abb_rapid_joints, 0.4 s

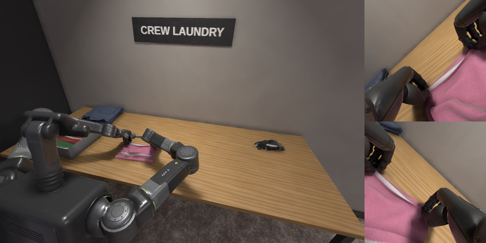R joints 105 27 -98 90 -128 58 -114, 656 -56 22, 15 4 -99, 97 20 15, 0, tips 14 45 122, 17 57 125, 4 57 125, -13 51 122, -28 53 109. L joints 124 30 -125 97 56 -47 83, 644 125 21, 15 -1 -99, -99 9 -15, 0, tips 14 -44 122, 17 -58 125, 3 -55 124, -13 -51 122, -27 -53 109. Torso joints 154. Base. Camera -155 -466 733, 84 22 -50, 27 -96 2
T_ROB_R: MoveAbsJ [105.1,27.3,-97.9,90.2,-128.2,58.0,-114.5], vmax, fine, tool0;
T_ROB_R: g_MoveTo 0.0;
T_ROB_R: Set_thumb [13.9,45.0,121.6];
T_ROB_R: Set_index [16.9,57.0,125.4];
T_ROB_R: Set_middle [4.2,56.7,124.6];
T_ROB_R: Set_ring [-12.6,50.8,121.6];
T_ROB_R: Set_little [-28.0,52.8,109.2];
T_ROB_L: MoveAbsJ [124.1,30.2,-124.9,97.3,56.2,-46.9,82.7], vmax, fine, tool0;
T_ROB_L: g_MoveTo 0.0;
T_ROB_L: Set_thumb [13.9,-43.7,122.1];
T_ROB_L: Set_index [17.1,-57.6,125.2];
T_ROB_L: Set_middle [3.4,-54.7,124.3];
T_ROB_L: Set_ring [-12.6,-51.1,121.8];
T_ROB_L: Set_little [-27.4,-53.1,109.0];
Set_torso [153.8];
Set_base [0.0,0.0,0.0];

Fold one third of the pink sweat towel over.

T_ROB_R: MoveAbsJ [107.4,27.4,-97.0,91.2,-125.3,60.8,-115.3], vmax, fine, tool0;
T_ROB_R: Set_thumb [19.1,70.1,108.4];
T_ROB_R: Set_index [19.9,36.2,116.4];
T_ROB_R: Set_middle [4.9,48.0,121.1];
T_ROB_R: Set_ring [-12.6,51.6,121.6];
T_ROB_L: MoveAbsJ [126.6,31.1,-123.9,97.8,61.2,-46.9,77.8], vmax, fine, tool0;
T_ROB_L: Set_thumb [18.9,-71.6,107.1];
T_ROB_L: Set_index [19.8,-38.1,117.2];
T_ROB_L: Set_middle [4.4,-46.2,120.4];
T_ROB_L: Set_ring [-12.6,-50.5,121.8];
T_ROB_L: Set_little [-27.3,-53.0,109.0];
Set_base [0.0,-0.1,0.0];
